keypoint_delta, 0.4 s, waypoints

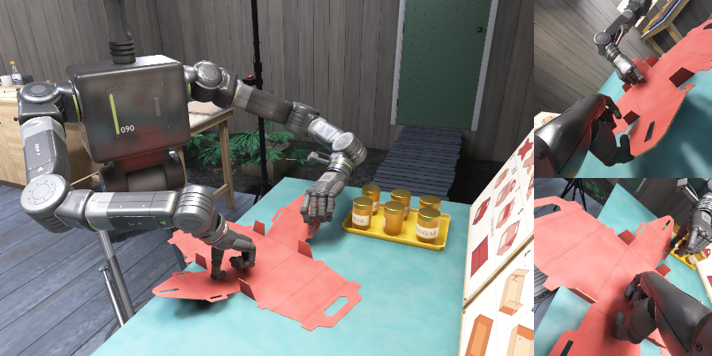R -108 554 735, -7 99 -9, 68 11 73, 18, tips 17 24 106, 17 70 108, 6 44 75, -10 40 66, -21 39 60. L 96 501 843, -11 92 -38, 64 36 68, 18, tips 16 -23 104, 17 -70 107, 6 -43 74, -10 -40 66, -21 -39 60. Base. Camera 554, -2 40 92, 100 5 0

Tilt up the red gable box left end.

R501512503490497491501501502t500501500i497516506m500500500r500500499l500500500 L458472457529505531532522536t502496500i500500500m500500500r500500499l500500500 B500500500
